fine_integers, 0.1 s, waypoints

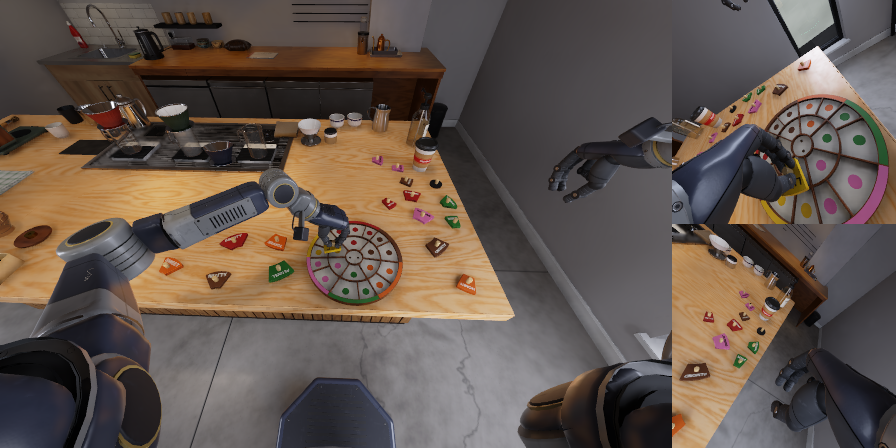R 484 -463 1221, 0 0 -100, 100 0 0, 20, tips 15 29 124, 24 64 125, 6 64 125, -10 40 66, -21 39 60. L 480 20 1023, 0 0 -100, -27 96 0, 6, tips 15 -34 125, 24 -53 126, 6 -57 126, -10 -40 65, -21 -39 58. Base. Camera 111 2 1532, 65 2 -76, 3 -100 0
48386,-46310,122112,-22196,-22204,5,2019,1500,2909,12404,2363,6427,12526,594,6429,12502,-1004,4016,6635,-2150,3929,5972,47953,1972,102277,4360,-31099,-67,613,1546,-3417,12468,2363,-5338,12554,589,-5722,12598,-995,-3989,6455,-2100,-3892,5833,0,0,0

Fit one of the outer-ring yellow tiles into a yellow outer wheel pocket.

48391,-46381,122085,-22210,-22209,14,2008,1513,2904,12402,2360,6420,12497,591,6439,12502,-1011,4093,6604,-2127,3931,5984,48749,5828,101705,1005,-31380,-18,397,1527,-3523,12433,2360,-5407,12548,586,-5609,12539,-1001,-3998,6421,-2143,-3892,5919,-64,-36,0
